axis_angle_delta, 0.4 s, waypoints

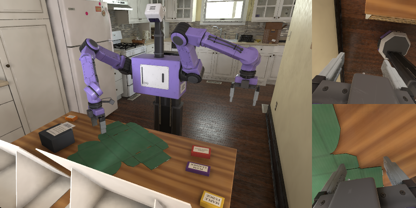R 521 -153 36, 0 0 -100, -41 -91 0, 94. L 247 531 200, -1 1 -100, -7 -100 0, 94. Base. Camera 1225 524 582, -83 -39 -41, -42 91 -1

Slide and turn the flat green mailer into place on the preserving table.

right position: -0.2 0.1 -0.8; rotation: -0.09 -1.00 0.00 0.1; gripper: 4.0
left position: 2.8 -2.9 -1.5; rotation: -0.12 -0.11 -0.99 2.2; gripper: 6.3
base: 0.0 0.0 0.0
